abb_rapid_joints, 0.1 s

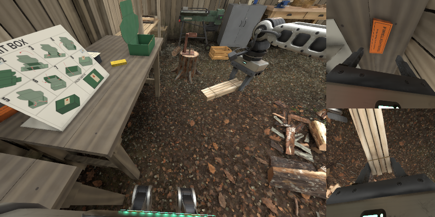R joints 98 42 -100 66 -83 88 -91, 554 -315 906, 0 -1 -100, 91 40 0, 56. L joints 92 81 -87 48 90 -75 127, 411 713 920, 31 13 -94, 30 93 22, 92. Torso joints 338. Base. Head 3 48. Camera 118 3 1208, 66 3 -75, 4 -100 0
T_ROB_R: MoveAbsJ [98.3,42.3,-100.4,66.0,-82.8,88.3,-90.9], vmax, fine, tool0;
T_ROB_R: g_MoveTo 55.6;
T_ROB_L: MoveAbsJ [92.4,80.9,-86.6,47.7,90.4,-75.2,126.7], vmax, fine, tool0;
T_ROB_L: g_MoveTo 92.4;
Set_torso [337.7];
Set_base [0.0,0.0,0.0];
Set_head [2.5,48.4];

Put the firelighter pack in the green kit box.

T_ROB_R: MoveAbsJ [98.3,42.3,-100.3,65.9,-82.7,88.4,-91.0], vmax, fine, tool0;
T_ROB_R: g_MoveTo 45.7;
T_ROB_L: MoveAbsJ [90.9,80.9,-86.8,47.3,91.6,-73.8,125.9], vmax, fine, tool0;
